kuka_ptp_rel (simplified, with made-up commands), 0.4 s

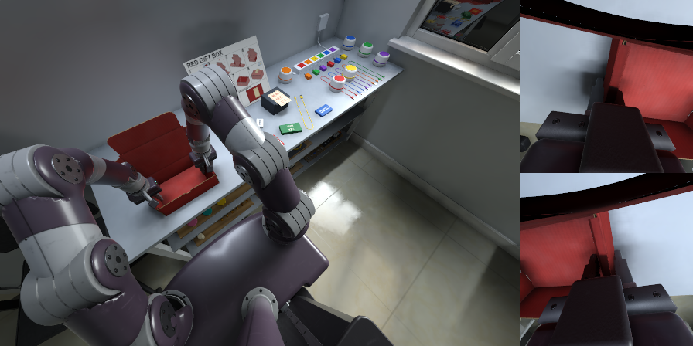R joints -7 38 9 107 14 21 -4, 468 -121 36, 9 10 -99, -3 -99 -10, 29. L joints -11 42 5 105 -2 23 11, 472 110 26, 7 0 -100, -3 -100 0, 13. Torso joints 632. Base. Camera -6 -42 711, 39 -32 -86, -63 -78 0

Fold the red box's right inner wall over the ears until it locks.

R: PTP_REL {A1 -2.25, A2 2.42, A3 -0.96, A4 -1.74, A5 -13.20, A6 1.69, A7 14.49}
R: GRIP(21.2)
L: PTP_REL {A1 0.03, A2 0.13, A3 -0.05, A4 -0.19, A5 0.07, A6 0.15, A7 -0.09}
L: GRIP(0.0)
